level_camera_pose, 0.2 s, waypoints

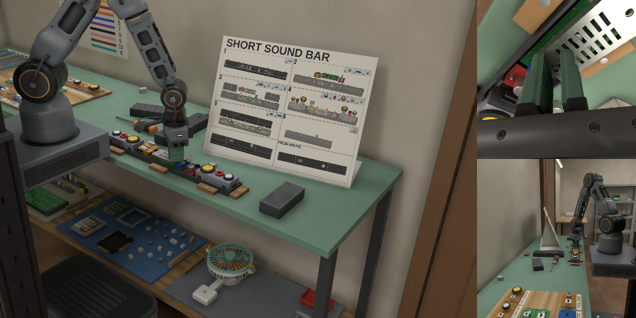R -157 653 1257, 0 100 0, -33 0 94, 12. Base. Camera 695, 2 46 89, 100 -4 0
R461663564500600500467500594012 B500500500

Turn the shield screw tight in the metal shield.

R461663564500600500443500582012
